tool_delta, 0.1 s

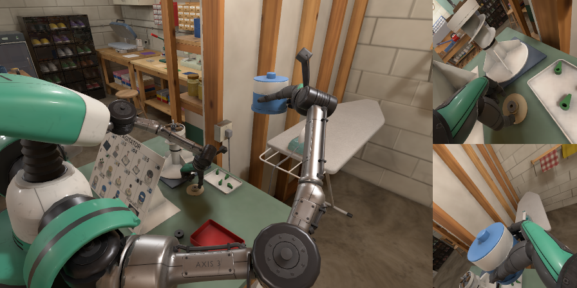R 173 254 725, -60 37 71, 76 2 64, 91, tips 15 -11 123, 20 96 126, 3 95 126, -13 93 122, -28 94 107. L -93 694 869, 0 100 0, 69 1 -72, 30, tips 15 -16 124, 15 -78 125, 6 -44 74, -10 -40 66, -22 -39 59. Base. Camera 738, 0 50 87, 100 0 0

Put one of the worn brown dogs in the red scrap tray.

R500500500500500500485t501535504i500480501m500488500r500496500l500501500 L500500493500500500501t500501500i500500500m500500500r500500500l500500500
